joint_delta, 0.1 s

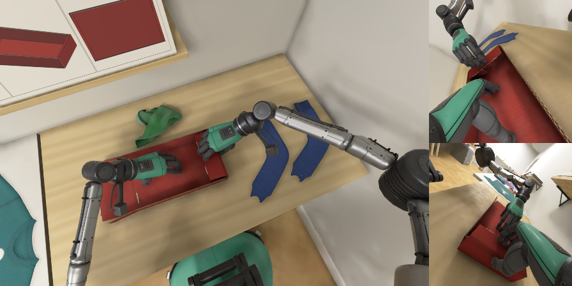R joints 74 53 -82 87 125 -54 -75, 497 -137 60, 2 22 -98, 3 97 22, 37, tips 15 23 124, 21 76 125, 5 74 123, -12 70 122, -28 73 109. L joints 42 18 -33 82 66 -82 -60, 505 48 15, 2 -3 -100, 0 100 -3, 96, tips 15 11 122, 21 -106 124, 4 -107 125, -13 -107 122, -28 -103 103. Torso joints 240. Base. Camera 300 -54 676, 35 -14 -93, -38 -93 0

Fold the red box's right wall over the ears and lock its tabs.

R501485485484479502509485t502520494i499488498m500495501r500500500l500501500 L504494489474492498491491t502497501m502508503l500499499 T498 B500500500
